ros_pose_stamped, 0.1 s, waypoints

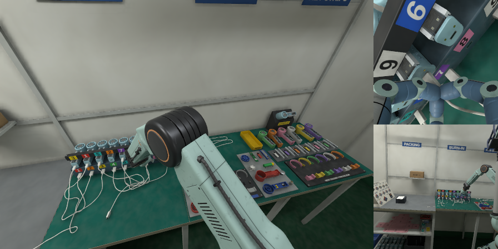R 648 125 95, 63 -15 -76, -75 15 -65, 1, tips 0 -2 130, 6 9 132, -10 7 133. Base. Camera 46 170 731, 71 -38 -59, -47 -88 0
pose: {position: {x: 0.6480, y: 0.1246, z: 0.0951}, orientation: {x: -0.593, y: 0.728, z: -0.275, w: 0.208}}
gripper: {position: 0.0009}
thumb: {thumb_x: 0.0000, thumb_y: -0.0018, thumb_z: 0.1301}
index: {index_x: 0.0058, index_y: 0.0094, index_z: 0.1324}
middle: {middle_x: -0.0101, middle_y: 0.0072, middle_z: 0.1335}
base: {forward: 0.0000, left: 0.0000, turn_left: 0.000}

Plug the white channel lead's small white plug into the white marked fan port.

pose: {position: {x: 0.6518, y: 0.1214, z: 0.0942}, orientation: {x: -0.587, y: 0.729, z: -0.283, w: 0.209}}
gripper: {position: 0.0000}
thumb: {thumb_x: 0.0000, thumb_y: 0.0044, thumb_z: 0.1248}
index: {index_x: -0.0086, index_y: -0.0046, index_z: 0.1199}
middle: {middle_x: 0.0066, middle_y: -0.0041, middle_z: 0.1207}
base: {forward: 0.0002, left: 0.0000, turn_left: 0.000}
